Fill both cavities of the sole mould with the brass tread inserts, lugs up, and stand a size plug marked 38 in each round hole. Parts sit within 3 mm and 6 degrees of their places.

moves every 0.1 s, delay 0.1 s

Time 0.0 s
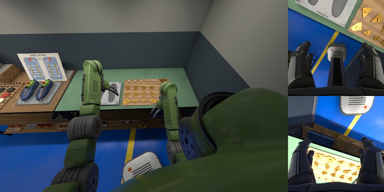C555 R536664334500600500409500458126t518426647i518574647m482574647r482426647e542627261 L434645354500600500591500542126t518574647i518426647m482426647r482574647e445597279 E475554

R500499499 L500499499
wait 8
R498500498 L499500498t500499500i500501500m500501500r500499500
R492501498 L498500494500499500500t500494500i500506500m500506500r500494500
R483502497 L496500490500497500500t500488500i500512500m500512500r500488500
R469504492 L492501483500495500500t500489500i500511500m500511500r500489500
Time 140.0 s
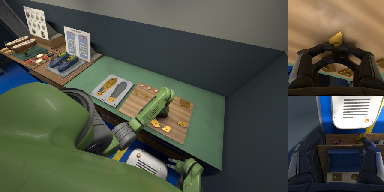C555 R562711244500600500411500545126t518426647i518574647m482574647r482426647e534631175 L533672326499600495600500490007t518511630i518488630m482495629r482505629e478621277 E527554

L482480518500484500500
L474489527500477500500
L466496536499470501500
L460499543500465501500
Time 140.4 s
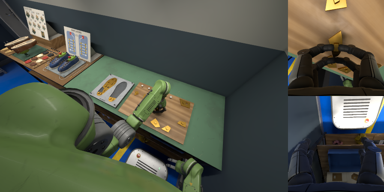C555 R562711244500600500411500545126t518426647i518574647m482574647r482426647e534631175 L526664334501600495599499513007t518511630i518488630m482495629r482505629e477618279 E527554

L458499547500463501500
L457499548500462501500
L456499548501462501500e495498527
L455499548501462501500
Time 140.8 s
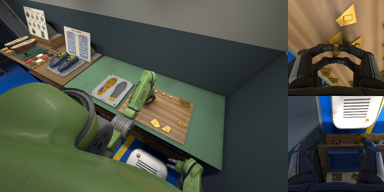C555 R562711244500600500411500545126t518426647i518574647m482574647r482426647e534631175 L508664353503600495578501563007t518511630i518488630m482495629r482505629e475618288 E527554

L454499549501462501500
L454499550501462501500
L453499551501462501500
L453499551501461501500
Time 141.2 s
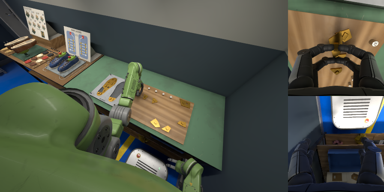C555 R563711244500600500411500545126t518426647i518574647m482574647r482426647e534631175 L489664375505600496531502595007t518511630i518488630m482495629r482505629e472617303 E527554

L452498550501461501500
L452498549501462501500
L455498545501466501500
L460498539501470501500
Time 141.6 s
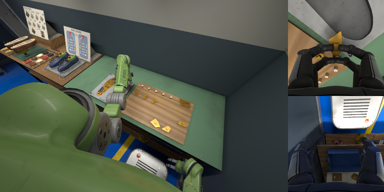C555 R563711244500600500411500545126t518426647i518574647m482574647r482426647e534631174 L468664397505600498474503596007t518511630i518488630m482495629r482505629e464612321 E527554

L471502529502477500500
L481507519502484500500
L491509509502492501500
L498508503
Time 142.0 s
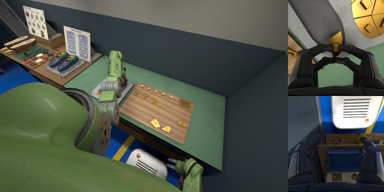C555 R563711244500600500411500545126t518426647i518574647m482574647r482426647e535631174 L454666410506600499442504581007t518511630i518488630m482495629r482505629e458603333 E527554

L502505500
L502500500501500500500
L501499499
hold
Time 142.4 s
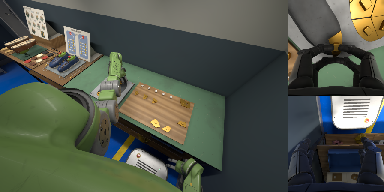C555 R563711244500600500411500545126t518426647i518574647m482574647r482426647e534631174 L453669411505600501440503580007t518511630i518488630m482495629r482505629e457604334 E527554

hold
hold
L501497498
L502497498
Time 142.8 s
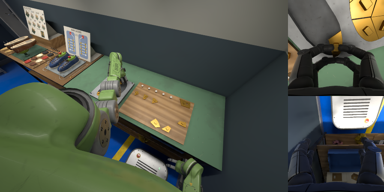C555 R563711244500600500411500545126t518426647i518574647m482574647r482426647e535631174 L453669411505600501440502580007t518511630i518488630m482495629r482505629e457604334 E527554

hold
hold
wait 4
L501500498
L501503498
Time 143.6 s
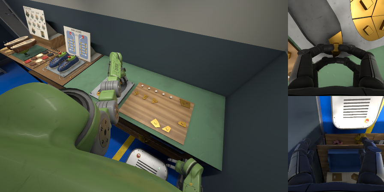C555 R563711244500600500411500545126t518426647i518574647m482574647r482426647e535631174 L453669411505600501440502580007t518511630i518488630m482495629r482505629e458604334 E527554

L501505498
L500505499
L500504500
L499503501
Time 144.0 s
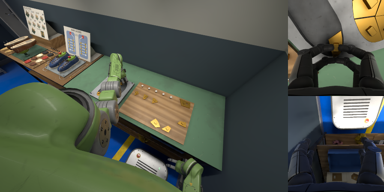C555 R563711244500600500411500545126t518426647i518574647m482574647r482426647e535631174 L454671411506600501440502580007t518511630i518488630m482495629r482505629e458605333 E527554

L500502500
L500500499
hold
hold
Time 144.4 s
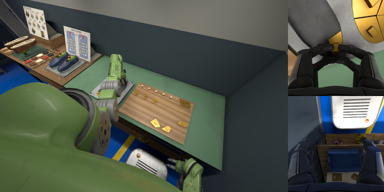C555 R563711244500600500411500545126t518426647i518574647m482574647r482426647e535631174 L453673412505600501440502580007t518511630i518488630m482495629r482505629e458604334 E527554

L501499499t500495497i500510495m500508496r500492496
Lt500499500i500501500m500501500r500499500
Lt500501500i500499500m500499500r500501500
Lt500502500i500498500m500499500
Lt500502499i500498499m500498499r500502499
Lt500503499i500498499m500498499r500502499
